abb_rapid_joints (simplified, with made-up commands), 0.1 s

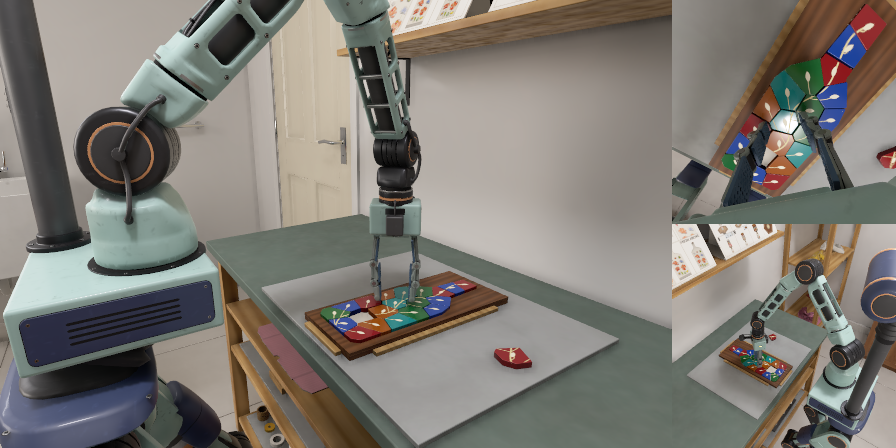R joints 18 40 24 115 -31 31 -22, 466 17 59, 0 0 -100, 78 -63 0, 54. Torso joints 346. Base. Camera -7 -606 419, 46 84 -27, 87 -49 -3
MoveAbsJ [17.7,40.2,24.1,115.4,-31.2,30.6,-22.3], v10, fine, tool0;
g_MoveTo 53.6;
Set_torso [345.6];
Set_base [0.0,0.0,0.0];

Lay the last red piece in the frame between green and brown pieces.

MoveAbsJ [19.3,39.2,24.0,114.8,-29.2,31.9,-21.6], v100, fine, tool0;
Set_base [-0.2,-0.1,0.0];
